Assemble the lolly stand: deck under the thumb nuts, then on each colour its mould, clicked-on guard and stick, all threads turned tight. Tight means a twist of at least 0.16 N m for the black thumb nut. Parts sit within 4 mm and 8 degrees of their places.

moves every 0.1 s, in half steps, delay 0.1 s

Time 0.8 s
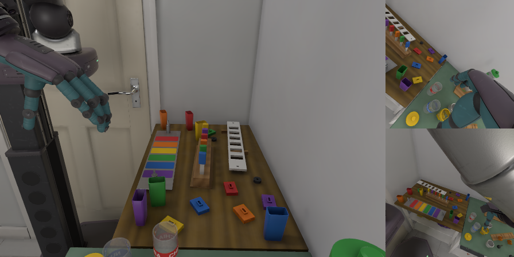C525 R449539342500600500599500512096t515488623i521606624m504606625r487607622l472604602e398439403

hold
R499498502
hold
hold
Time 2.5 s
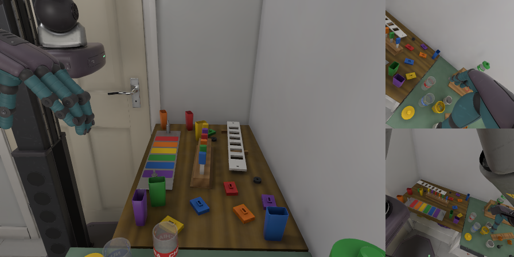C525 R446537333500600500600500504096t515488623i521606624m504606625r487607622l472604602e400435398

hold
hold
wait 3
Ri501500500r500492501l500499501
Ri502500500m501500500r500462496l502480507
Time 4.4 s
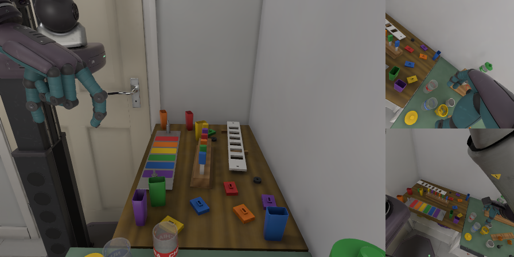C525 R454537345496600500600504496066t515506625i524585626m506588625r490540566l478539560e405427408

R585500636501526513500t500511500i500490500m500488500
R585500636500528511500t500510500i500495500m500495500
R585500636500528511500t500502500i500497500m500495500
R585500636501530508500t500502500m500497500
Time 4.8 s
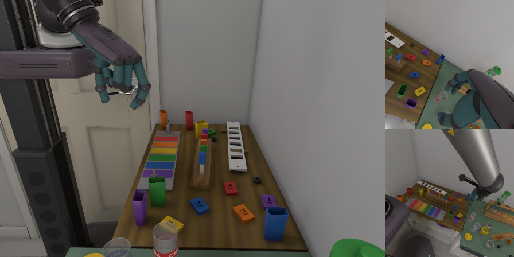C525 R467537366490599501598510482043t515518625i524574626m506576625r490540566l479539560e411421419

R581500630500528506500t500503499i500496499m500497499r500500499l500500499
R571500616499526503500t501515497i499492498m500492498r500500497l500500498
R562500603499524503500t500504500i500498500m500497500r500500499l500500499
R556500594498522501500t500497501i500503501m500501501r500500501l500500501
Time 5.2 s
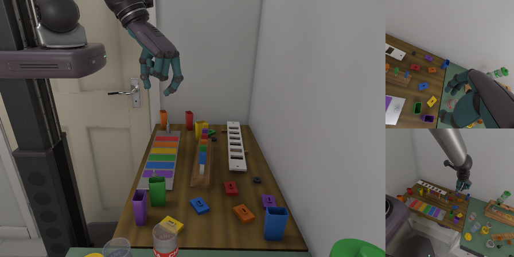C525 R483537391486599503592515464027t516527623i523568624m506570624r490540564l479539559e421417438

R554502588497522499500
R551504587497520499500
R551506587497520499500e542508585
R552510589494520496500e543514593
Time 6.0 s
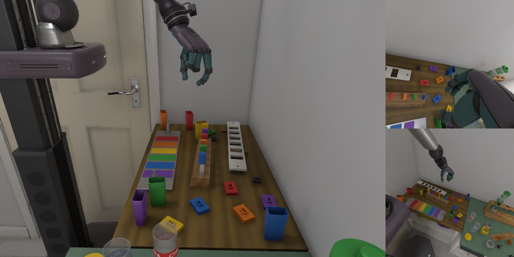C525 R502540421489599500582509443037t515521624i524572626m506573625r490540566l478539560e435420467

R547582587476450477500
R536588565481432479500
R530588550488420485500
R530584549494416490500
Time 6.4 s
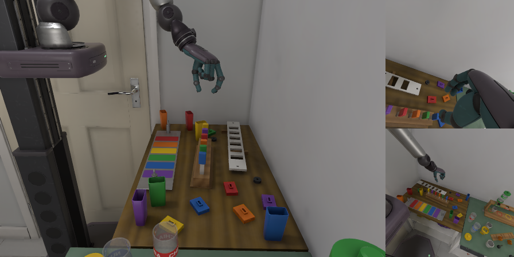C525 R513556438506598483595489471037t515521624i524572626m506573625r490540566l478539560e451434482

R533580552498416494500
R534578553499416498500
R536576555500416500500
R539574556499416503500
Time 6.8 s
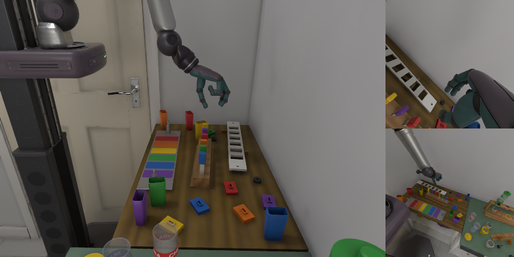C525 R519569446516598486598486516037t515521624i524572626m506573625r490540566l478539560e461441473

R542572559499416503500e556572452
R546572562497416503500e552578469
R548572563495416504500e550584485
R550570567493418505500
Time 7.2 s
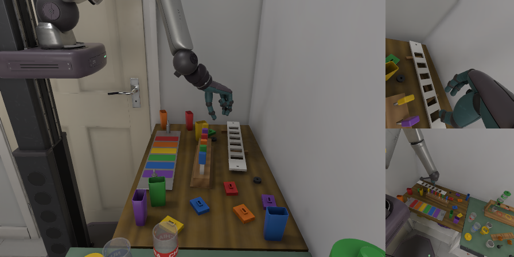C525 R527582457519598494577489563037t515521624i524572626m506573625r490540566l478539560e472454464

R550568568491418506500
R548568569489420504500
R544564564488426503500
R535562551490442502500
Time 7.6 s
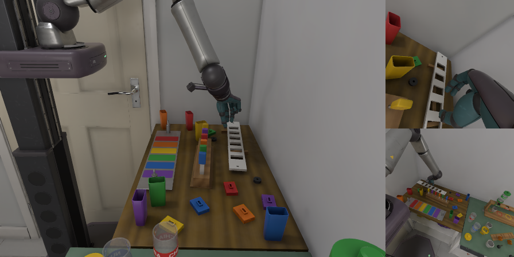C525 R536595470518598498536496593037t515521624i524572626m506573625r490540566l478539560e479470466

R518560529
R506550510498488501500
R497528499
hold
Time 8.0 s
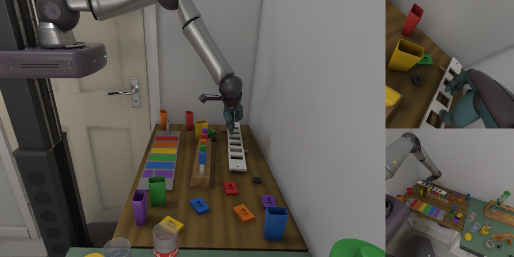C525 R541606477517599498511500599037t515521624i524572626m506573625r490540566l478539560e482485470

hold
hold
R499498498
hold
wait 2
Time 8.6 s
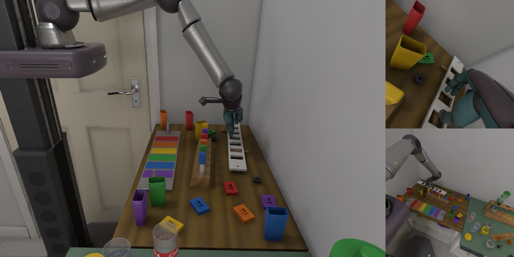C525 R540608477517599498511500599037t515521624i524572626m506573625r490540566l478539560e483486470

R497498497
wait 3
R516500496
R529506493
R531526492
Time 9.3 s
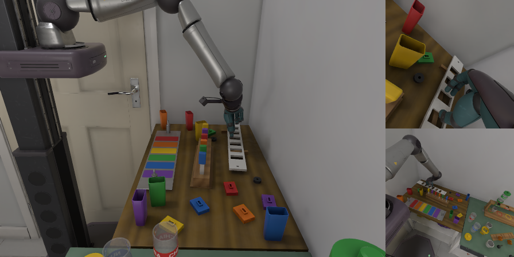C525 R542608476517599498511500599037t515521624i524572626m506573625r490540566l478539560e483487469

R519544495
R506550498
R499542498
R497526499
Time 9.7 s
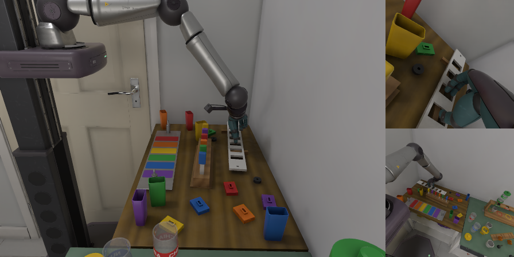C525 R546615476517599498511500599037t515521624i524572626m506573625r490540566l478539560e484496468

R497514499
hold
hold
hold
Rt500512500i500489500m500489500
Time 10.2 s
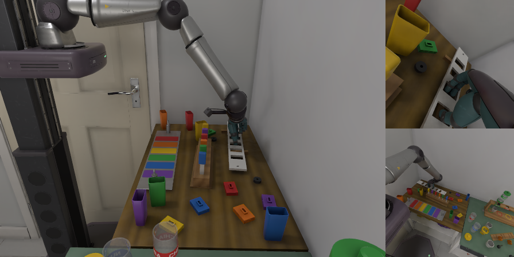C525 R546618476517599498511500599037t515521624i524572626m506572625r490540566l478539560e484499467

Rt500505499i500497499m500498499l501500499
Rt501512497i499494498m500495498r500501498l501500498
Rt501516495i499492497m500493497r500500497l501500497
Rt501517496m500491498r500500497
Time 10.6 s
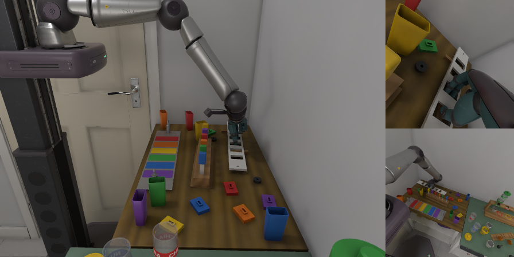C525 R546618476517599498511500599024t515528624i523567625m506567624r490540566l479539559e484499467

Rt501514496i499491498r500500497l501500497
R497486499r500500497
R497466499r500500497l500500498
R492436497r500500497l500500498
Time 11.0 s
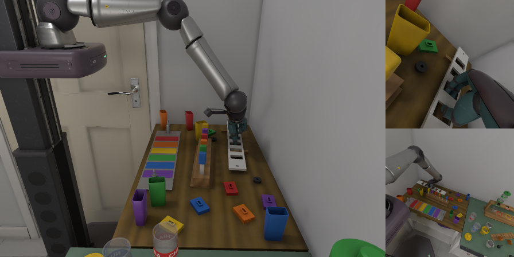C525 R545618476517599498511500599020t515531624i523565625m506565625r490540562l479539556e484499467

R483408494
R466396490500498500500i499492498r500501497l500501498
R449396484500496500500
R431406478
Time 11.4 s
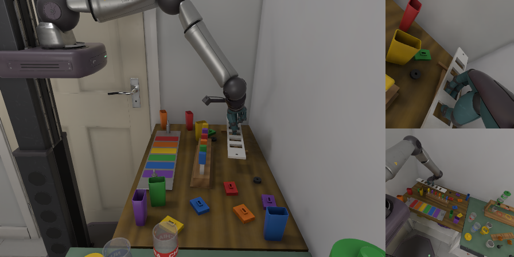C525 R543604475517598498511500599020t516531623i523565625m506565625r490540559l479540553e483485469

R417418474500496500500r500501499l500501499
R406432472
R398446469500496500500
R393458467r499501499l500501499
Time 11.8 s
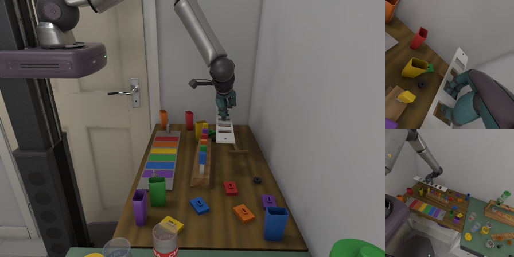C525 R530589471518598498509500600020t516531623i523565625m506565625r490541557l478541552e477466470

R390468466501496502500
R388478466501496502500
R386488465501496502500
R386500465501496502500
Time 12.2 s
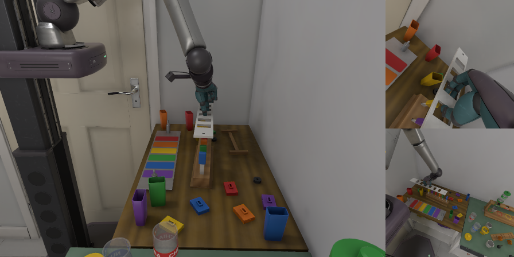C525 R508582464518598499507500600020t516531623i523565625m506565625r490542556l478542551e471453466

R386512465
R388524466500496500500
R393536469
R403554471500496500500
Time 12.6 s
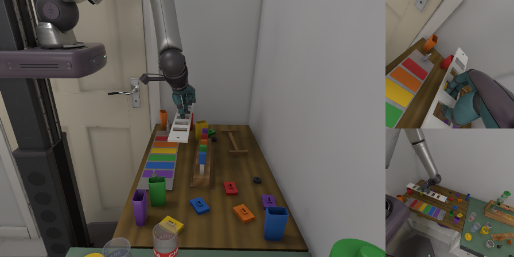C525 R490584459518598499505500600020t516531623i523565625m506565625r490542556l478542551e471452462

R415572475
R437580482501498502500
R461574489
R481554495
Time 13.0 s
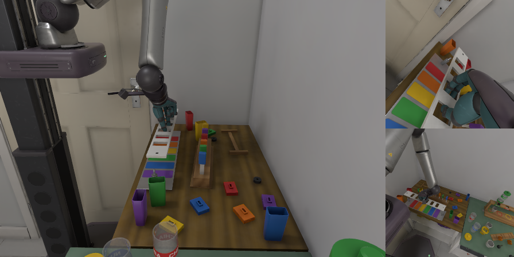C525 R474597455518598500503500600020t516531623i523565625m506565625r490542556l478542551e478465454

R491528499
R497510499
hold
hold
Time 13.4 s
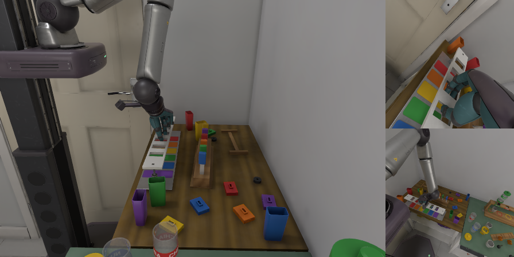C525 R473603454517598500503499600020t516531623i523565625m506565625r490542556l478542551e479469452

R497498499
hold
hold
R496498501
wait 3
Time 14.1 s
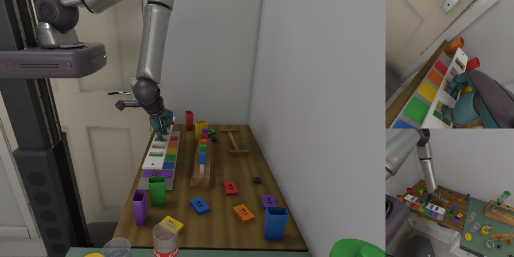C525 R472603454517598500503500600020t516531623i523565625m506565625r490542556l478542551e479469452

R499504496501498497500
R499510496
R499514496501498497500
R497514497t501514496m499492497r500501500
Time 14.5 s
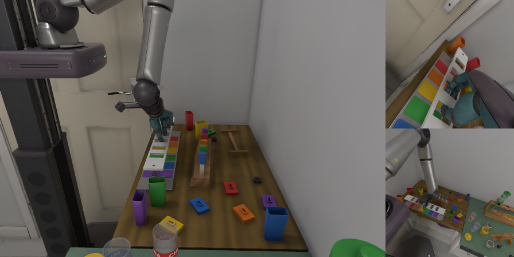C525 R473605454518598501502499600020t516531623i523565625m506565625r490542556l478542551e480471452

R497510499
hold
hold
hold
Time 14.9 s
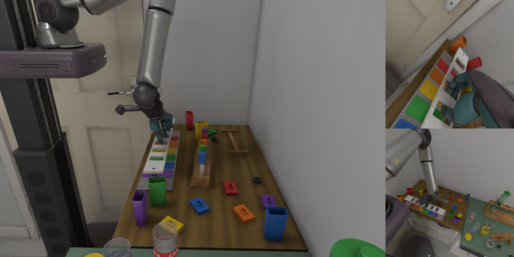C525 R472606454519598501502499600020t515530624i523565625m505565625r490543556l478542551e480472451

R497506499
R497514499
R497520499
R497518499
R497512499
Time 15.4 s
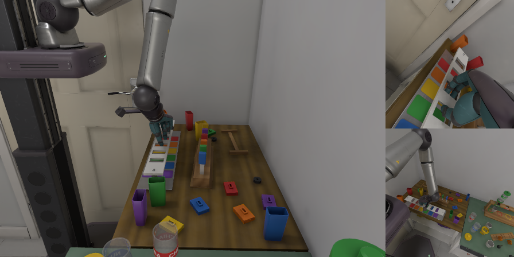C525 R472608454519598501502499600020t515530624i523565625m505565625r490543556l478542551e481475451

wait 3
Rt500507498i500496499m500496498
Rt499500500i500499500m500499500
Rt500498500i500502500m500502500
Rt500496500i500504500m500504500
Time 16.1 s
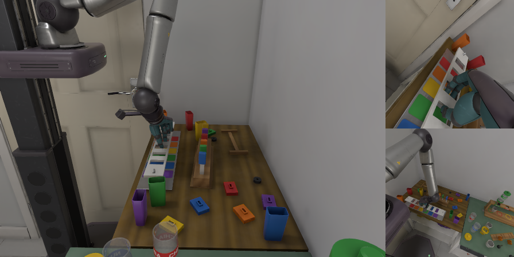C525 R472610454519598501502499600022t515529624i524566625m506566625r490543556l478542551e481476450

hold
Ri500502500
Rt500498500r500500503l500500503
hold
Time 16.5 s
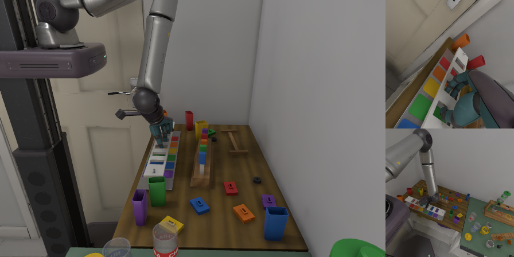C525 R472610454519598501502499600029t515525624i524569625m506569625r490543557l478542552e481476450

R498488501t500495500i500503500m500504500r500499504l500499503
R500466500500502500500t500496501m501504501r500498506l501497504
R509436507501510502500i500503501l501498504
R526406518501522508500r500498503l501499503
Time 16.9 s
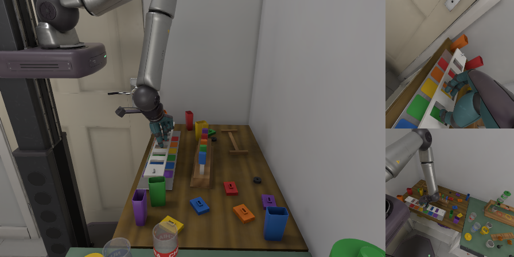C525 R473605454518598500504499600037t515521624i524572625m506573625r490541563l478540557e480471451

R554396535501536513500t500499500i500501500r500500502l501499502
R584404551502546516500r500500502l500500502
R606430564502552516500
R621458573504552516500l500500501
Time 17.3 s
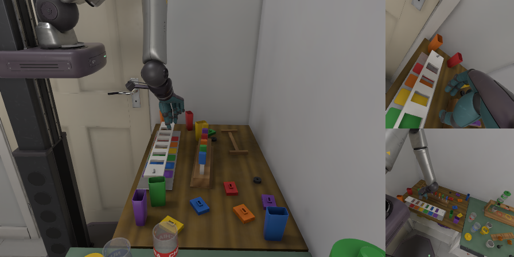C525 R483589460511599498525499597038t515520624i524573625m507573626r490540566l478539559e473456457

R627488577506548515500
R627514577507540512500
R621540573506530509500
R610566567
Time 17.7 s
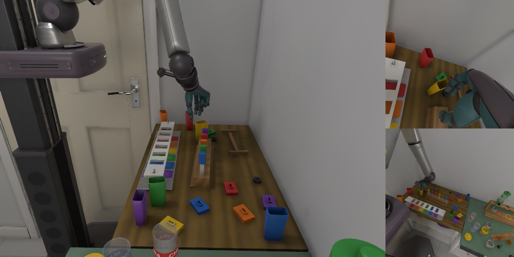C525 R506588474501600499551500586038t515520624i524573625m507573626r490540566l478539560e471453466

R593590556
R571612543
R546614529
R523598515
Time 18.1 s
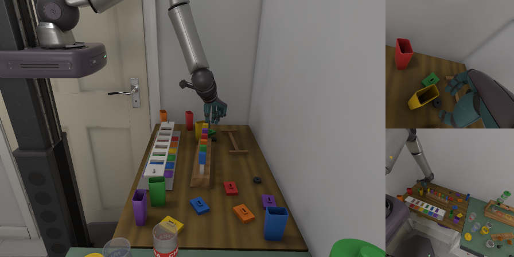C525 R522604484499600500555501584038t515520624i524573625m507573626r490540566l478539560e478469471

R508566503
hold
R497510497
hold
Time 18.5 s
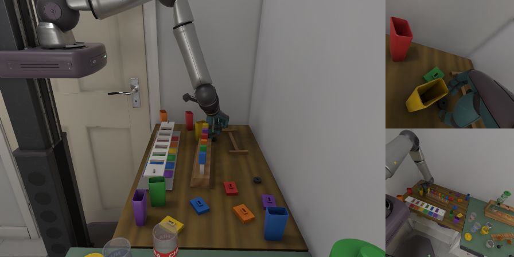C525 R524615486500600500555500584038t515520624i524573625m507573626r490540566l478539560e482482471

R497500499
hold
R499502498500508500500
R499508498500522500500
R497516497500528500500
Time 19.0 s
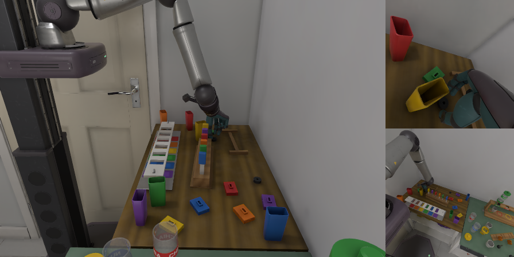C525 R524616486500600500555500583038t515520624i524573625m507573626r490540566l478539560e482482471

R497524497499522498500
R497524497
hold
R499506498t500512500i500489500m500488500
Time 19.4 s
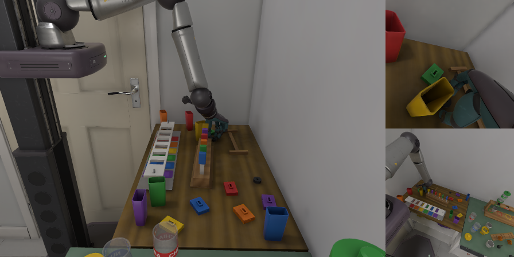C525 R524619485500600500566500575038t515520624i524573625m507573626r490540566l478539560e482484471

hold
Rt500504499i500499500m500498499
Rt501512497i499495499m499495498r500500498l501500498
Rt502518494i499492497m499492496r500500497
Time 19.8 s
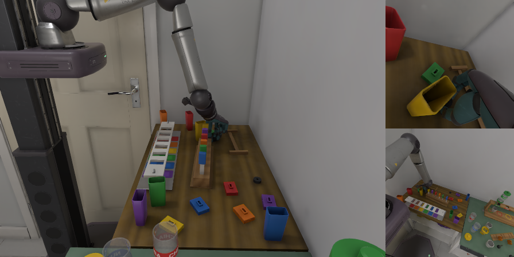C525 R524620485500600499566500575022t515528625i524565625m507564626r490540566l478539560e482485471

R497500499t502520494i499489497m499490496l501500497
R497488499500498500500t501514496i499491498m500493498r500500497
R496468500500494500500t501511497i499493498m500495498r500500497l501500497
R496434500500484500500r500500497
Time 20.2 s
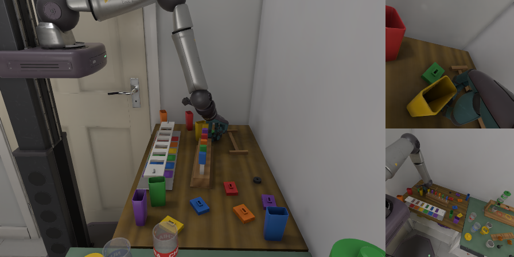C525 R524620485500600499566500575017t515532624i524565625m506563624r490540563l479539557e482485471

R490402502500472500500m500495498r500500497l500500498
R482376503500458500500r500501497l500500498
R469364508501446502500t501514496i499493498m500494498l500501498
R448368516501438502500t501516495i499492498m500493498r500501498l500501498
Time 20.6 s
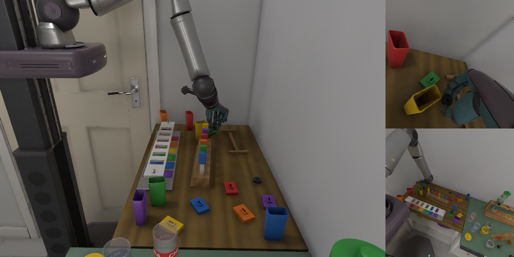C525 R523605486501600499554500584018t515531624i524565625m506563624r490540559l479539554e479472471

R423380524501434502500t501518494i499491497m500492497r500501498
R397412534501432502500l500501499
R376450540501430502500i498490497r500501499
R365492544499430503500r499501499l500501499
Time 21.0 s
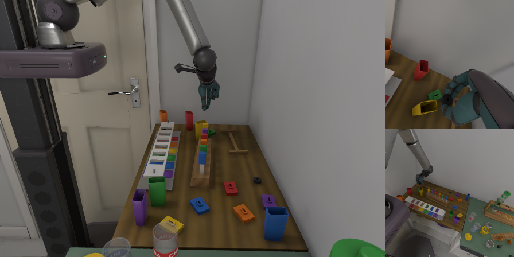C525 R511584490501600500518500598017t515532624i524564625m506563625r490542557l479540552e471454475

R365526544499432503500
R373550543501436502500
R382568540501444502500t501515496i499491498m500493498r500501499
R405572531500456500500t501513496i499492498m500494498
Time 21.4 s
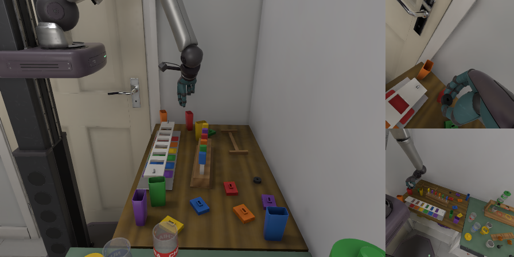C525 R486587499500600500471500596017t515532624i523564625m506563625r490542556l478541551e468454483

R434564519500470500500t501512497i499493498
R463546510500482500500
hold
hold
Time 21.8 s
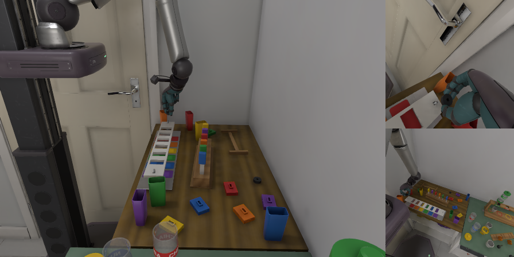C525 R475598503500600500455501589018t515531624i524564625m506563625r490543556l478541551e470460486

hold
hold
R498504494
R497510493
R496516491
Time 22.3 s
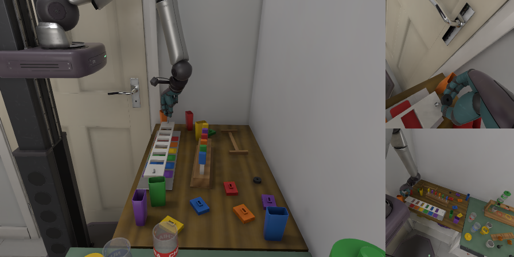C525 R474599503500600500454501589018t515531624i524564625m506563625r490543556l478541551e471462486

R497516493
R498514494
R499514496
R497514497
